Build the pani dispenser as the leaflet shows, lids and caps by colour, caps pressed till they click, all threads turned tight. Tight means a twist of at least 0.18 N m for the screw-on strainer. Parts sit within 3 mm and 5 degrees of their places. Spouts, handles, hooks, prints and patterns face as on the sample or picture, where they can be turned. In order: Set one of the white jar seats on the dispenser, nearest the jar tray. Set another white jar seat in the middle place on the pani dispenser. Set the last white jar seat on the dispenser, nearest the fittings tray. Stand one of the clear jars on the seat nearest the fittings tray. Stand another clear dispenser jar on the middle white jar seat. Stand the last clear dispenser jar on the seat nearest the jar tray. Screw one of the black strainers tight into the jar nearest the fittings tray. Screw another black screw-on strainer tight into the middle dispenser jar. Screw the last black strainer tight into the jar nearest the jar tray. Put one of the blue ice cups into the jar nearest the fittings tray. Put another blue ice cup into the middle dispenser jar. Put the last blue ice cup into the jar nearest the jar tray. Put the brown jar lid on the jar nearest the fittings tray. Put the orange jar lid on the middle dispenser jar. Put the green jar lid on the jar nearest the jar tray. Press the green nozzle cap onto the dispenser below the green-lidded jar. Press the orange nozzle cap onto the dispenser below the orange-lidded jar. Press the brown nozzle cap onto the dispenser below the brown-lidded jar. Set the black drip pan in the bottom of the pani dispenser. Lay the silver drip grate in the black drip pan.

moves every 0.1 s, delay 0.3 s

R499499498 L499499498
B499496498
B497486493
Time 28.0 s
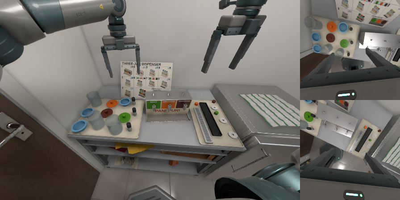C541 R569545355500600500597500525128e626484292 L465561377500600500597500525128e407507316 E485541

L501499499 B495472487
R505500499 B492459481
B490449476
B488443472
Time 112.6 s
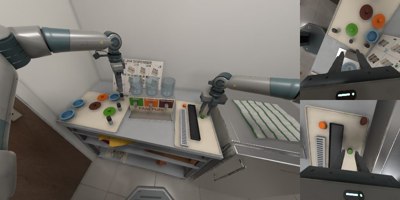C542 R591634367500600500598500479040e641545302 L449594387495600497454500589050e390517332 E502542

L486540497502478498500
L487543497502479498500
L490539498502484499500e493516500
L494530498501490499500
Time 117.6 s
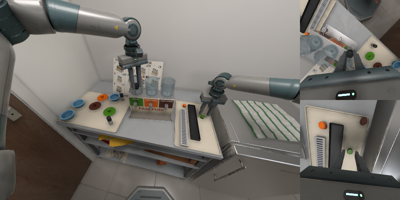C542 R591634367500600500598500479040e641545302 L480578373500600500420500440025e407498329 E502542

L530474506500477500500
L530478507501476500500
L531485508501476499500
L531490509501476499500
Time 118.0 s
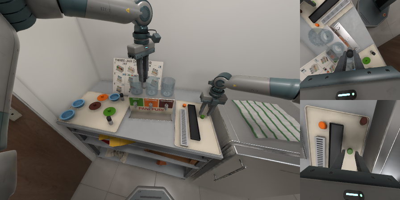C542 R591634367500600500598500479040e641545302 L490567374500600500440500420025e419491328 E502542

L531495510500477499500
L532498511500477500500
L532501512500477500500
L533503513501476500500
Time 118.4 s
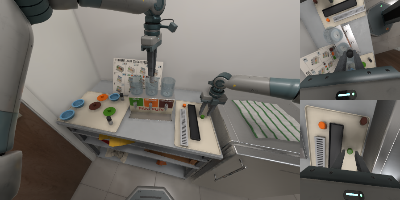C542 R591634367500600500598500479040e641545302 L501561377500600501466501406025e432488327 E502542

L533503514501476500500
L533504515501477499500
L529504514500480499500
L523504511500484499500
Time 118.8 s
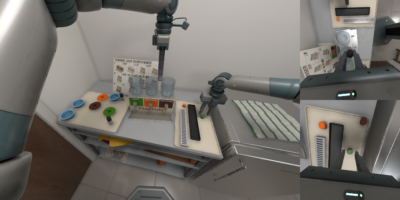C542 R591634367500600500598500479040e641545302 L513561382500600500494500400025e446490328 E502542

L513502506501490500500
L505500502
hold
hold
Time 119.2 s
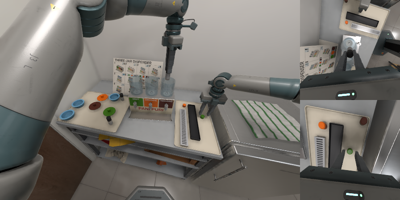C542 R591634367500600500598500479040e641545302 L524563387500600500520500402025e460495329 E502542

hold
hold
hold
hold
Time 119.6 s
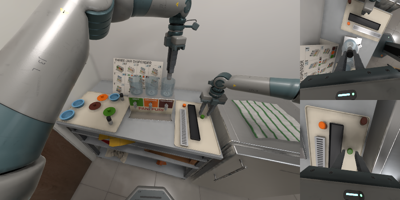C542 R591634367500600500598500479040e641545302 L526563388500600501524501403025e462496329 E502542

L498504498
L497512498
L497525499
L498536499
L498543499
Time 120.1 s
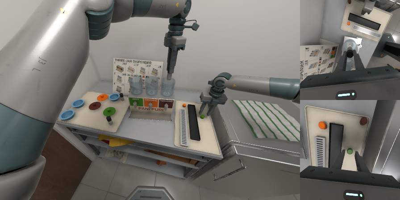C542 R591634367500600500598500479040e641545302 L526564388500600501524501403025e462496329 E502542

L499543498
L499535499
L499524498
L499512498
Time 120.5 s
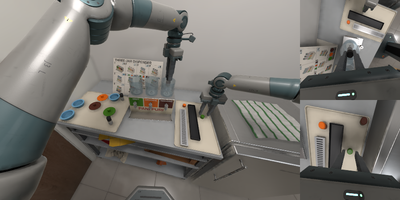C542 R591634367500600500598500479040e641545302 L525577388500600501524501403025e460500332 E502542

hold
hold
hold
L498499499499500500500
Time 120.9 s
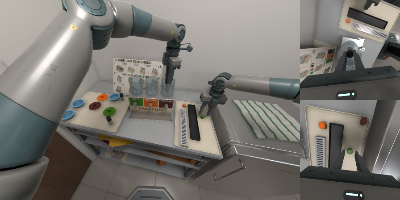C542 R591634367500600500598500479040e641545302 L525586388500600501524501403025e459503334 E502542

hold
L499499499
hold
hold
hold
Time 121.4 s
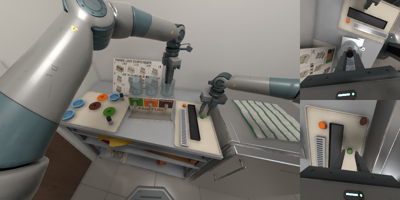C542 R591634367500600500598500479040e641545302 L525586388500600500524500403025e459504334 E502542

L499500499
L499501499
L499504499
L499506498
L499507498
L498507499
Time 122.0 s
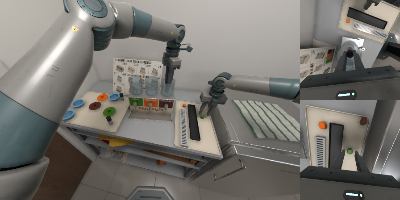C542 R591634367500600500598500479040e641545302 L525586388500600500524500403025e460504334 E502542

hold
hold
L499501498
hold
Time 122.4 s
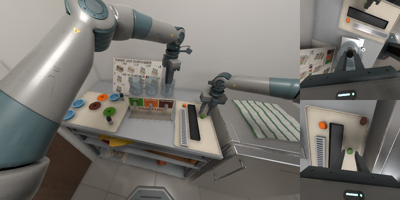C542 R591634367500600500598500479040e641545302 L525589388500600500524500403025e460505335 E502542

hold
L499501499501523499500
L499501499501546499500
L499501499501563499500
L499501499501568499500
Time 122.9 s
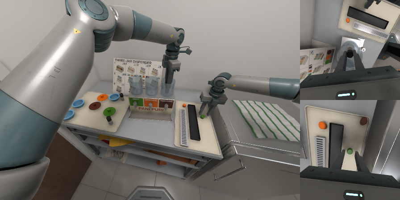C542 R591634367500600500598500479040e641545302 L525589388500600500524500403025e460505335 E502542

L499501500501569499500e495515508
L500501500501569499500
L500501500500569499500
L500500500500569499500
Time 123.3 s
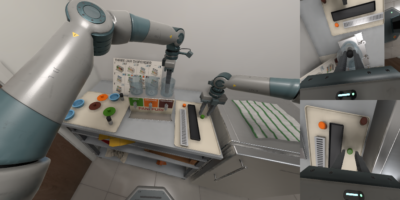C542 R591634367500600500598500479040e641545302 L525589388500600500462500408025e457509337 E502542

L500500500500569499500
L500500500500569499500
L500500499500569499500
L500500499500569499500
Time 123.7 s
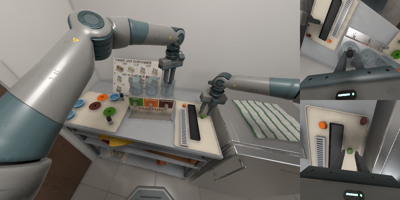C542 R591634367500600500598500479040e641545302 L526589388500600500406500466025e456513340 E502542

L500500499500569499500
L500500499500569500500e501511503
L501500499500569500500
L501500499500569500500
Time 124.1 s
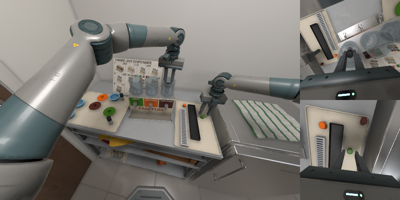C542 R591634367500600500598500479040e641545302 L526589388500600500412500547025e454517342 E502542

L500500499500569500500
L500500498500569500500
L500500498500569500500
L500500498500569500500
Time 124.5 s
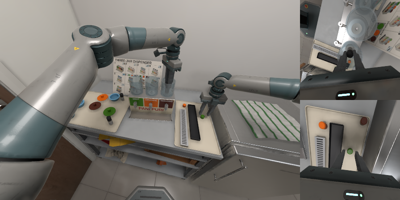C542 R591634367500600500598500479040e641545302 L526589388500600500476500597025e453521343 E502542

L500500498500569500500
L500500498500569500500
L500500498500569500500
L500500498501569500500e501506501
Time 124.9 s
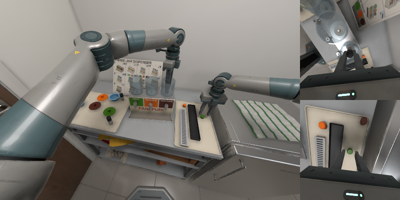C542 R591634367500600500598500479040e641545302 L526589388500600500555500583025e452524344 E502542

L499500498501569500500
L499499498501569500500
L499499498501569500500
L499499498501566500500
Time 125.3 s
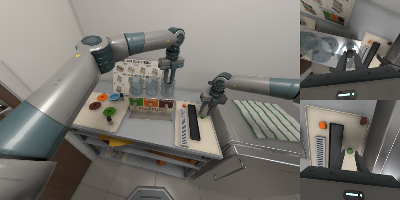C542 R591634367500600500598500479040e641545302 L526589388500600500599500515025e452527345 E502542

L499499498501546500500
L500499498501524500500
hold
hold
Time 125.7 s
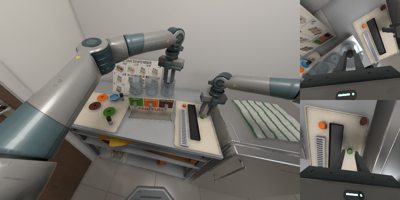C542 R591634367500600500598500479040e641545301 L525589388500600500578500438025e451528345 E502542

hold
L499499498500500500510
L499499498500500500509
hold
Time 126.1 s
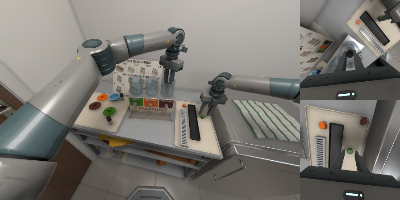C542 R591634367500600500598500479040e641544301 L525589388500600500564500423025e452529345 E502542

L499499499
L499499499501497499500
L499499499501478499500
L499499499500457500500
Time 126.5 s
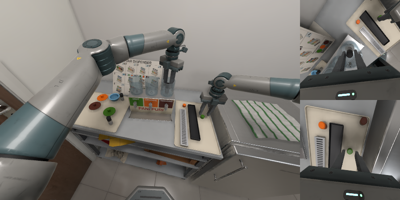C542 R591634367500600500598500479040e641545302 L525589388500600500564500423034e452529345 E502542

L499499500500442500500
L499499500500437500500
L499499499500436500500e504494498
L499499499500436499500
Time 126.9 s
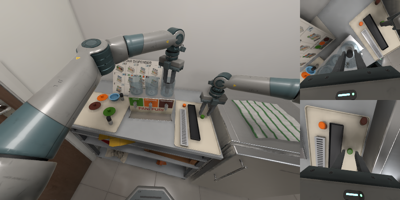C542 R591634367500600500598500479040e641545302 L526589388500600500579500439034e451529345 E502542

L499499499500436499500
L499499499500436499500
L498499499500436500500
L499499499500435500500
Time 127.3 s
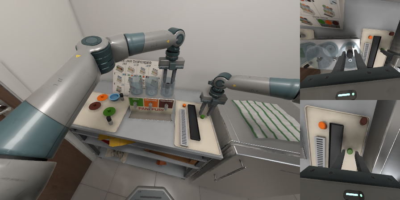C542 R591634367500600500598500479040e641545302 L526590388500600500599500512034e452527344 E502542

L499499499500435499500
L499498498500436499500e504494498
L498498499500436499500
L499498498500436500500
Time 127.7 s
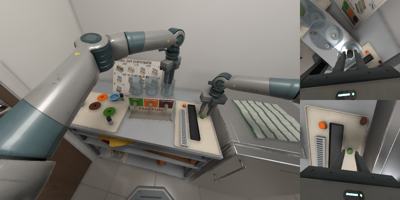C542 R591634367500600500598500479040e641545302 L526590388500600500562500578034e452525344 E502542

L499499499500435500500
L499499498500436500500e506492496
L499499499500436499500
L499499499500436499500
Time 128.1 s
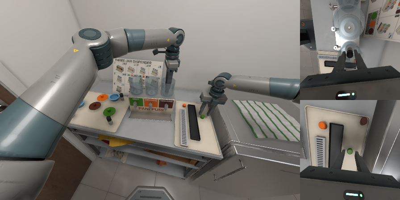C542 R591634367500600500598500479040e641545302 L526589388500600500488500599034e452522343 E502542

L498499499500435499500
L498499499500435500500
L499499498500436500500
L499499499500436500500e509490495
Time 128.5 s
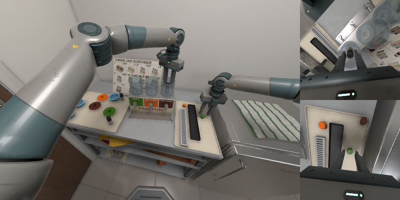C542 R591634367500600500598500479040e641544302 L526589388500600500422500562034e453518342 E502542

L499498499500436500500
L499499499500436500500
L499499498500436500500
L499499499500436500500
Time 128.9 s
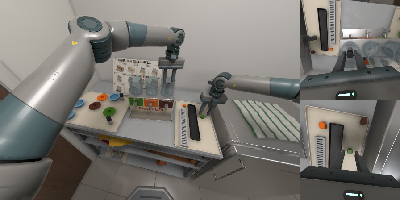C542 R591634367500600500598500479040e641544302 L526589388500600500401500488034e454514340 E502542

L499499499500435499500
L499498499500435499500
L498499498500436500500
L498499498500440500500
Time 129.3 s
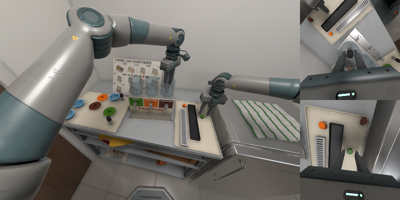C542 R591634367500600500598500479040e641545302 L526590388500600500438500422034e456510338 E502542

L499499499500458500500
L499499499500478500500
hold
L498499499500499500485
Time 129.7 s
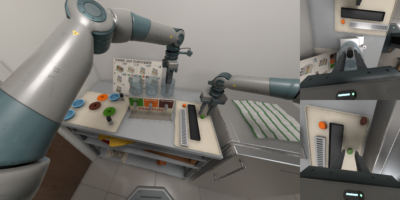C542 R591634367500600500598500479040e641545302 L526589388500600500511500401034e459506336 E502542

hold
hold
hold
hold
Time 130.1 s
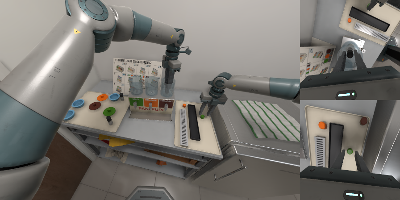C542 R591634367500600500598500479040e641545302 L526589388500600500530500405025e459505335 E502542

hold
L499499499500522500500
L499499499500544500500
L499499499500560500500
L499499499500563500500
L499499499500564500500e497514506
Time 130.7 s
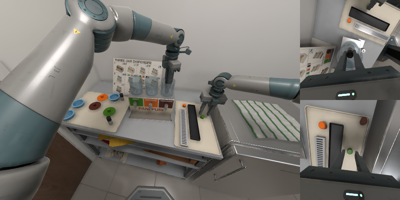C542 R591634367500600500598500479040e641545302 L525589388500600500524500403025e459506336 E502542

L499499499500564500500
L499499499500564500500
L499499499500564500500
L499499499500564500500
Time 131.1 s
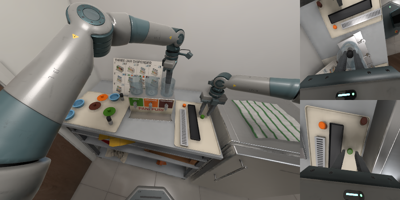C542 R591634367500600500598500479040e641545302 L526589388500600500452500412025e457510338 E502542

L499499499501564500500
L499499499501564500500
L499499499501565500500
L499499499501565500500
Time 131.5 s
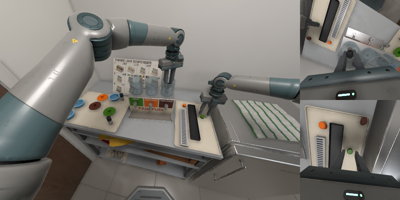C542 R591634367500600500598500479040e641545302 L526589388500600500404500472025e455514340 E502542

L499499499501565500500
L499499499501564500500e503510504
L499499499501564500500
L499499499501564500500
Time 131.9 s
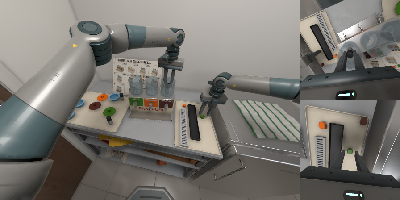C542 R591634367500600500598500479040e641545302 L526590388500600500412500548025e453518342 E502542

L499499499501565500500
L499499499501565500500
L500499499501564500500
L500499499501564500500
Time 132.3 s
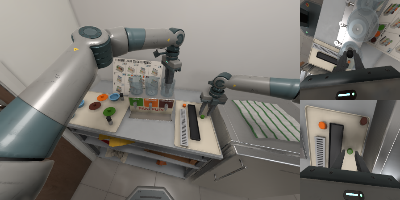C542 R591634367500600500598500479040e641545302 L525590388500600500472500596025e452521343 E502542

L500499499501564499500
L499499499500565499500
L499499499500565499500e502506501
L499499499500565499500
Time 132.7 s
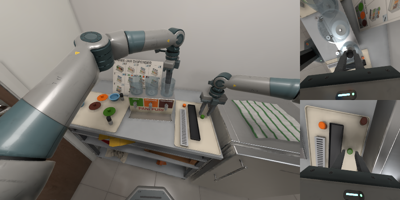C542 R591634367500600500598500479040e641545302 L525590388500600500548500588025e452524344 E502542

L499499498501564500500
L499499498500564500500
L499499498500564500500
L499499498500564500500
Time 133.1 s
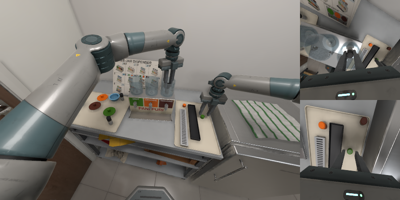C542 R591634367500600500598500479040e641544302 L525589388500600500596500528025e452526344 E502542

L499499498500561500500
L499499498500543500500
hold
hold
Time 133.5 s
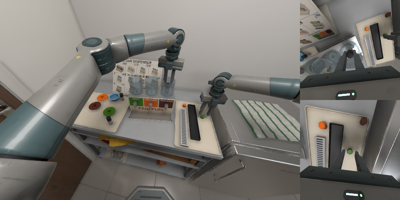C542 R591634367500600500598500479040e641544301 L526589388500600500588500452025e452528345 E502542

hold
hold
L499499499500500500510
L499499499500500500509
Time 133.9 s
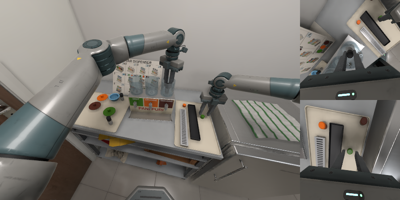C542 R591634367500600500598500479040e641544301 L526590388500600500564500423025e452529345 E502542

hold
hold
L499499499500488499500
L499499498500468499500
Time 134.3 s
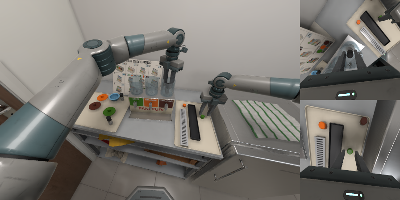C542 R591634367500600500598500479040e641544302 L526590388500600500564500423034e452529345 E502542

L498499498500449500500
L498498499500439500500
L499498499500436500500
L499499499500436500500e503492497
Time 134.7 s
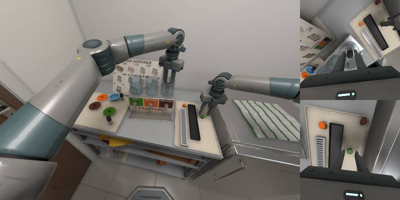C542 R591634367500600500598500479040e641544302 L526590388500600500579500439034e451529345 E502542

L499499498500436499500
L499499499500436499500
L499499499500435499500
L498499499500435500500
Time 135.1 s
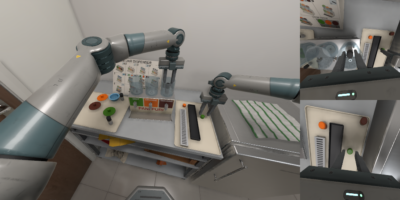C542 R591634367500600500598500479040e641545302 L526590388500600500599500511034e452527345 E502542

L499499499500435500500
L499499498500436500500
L499499499500436499500
L499498499500436499500
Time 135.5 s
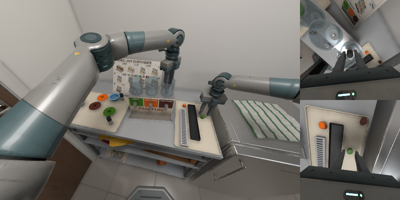C542 R591634367500600500598500479040e641545302 L526590388500600500562500579034e452525344 E502542

L498499499500436499500
L499499499500436500500
L499499498500436500500e506492496
L499498499500435500500
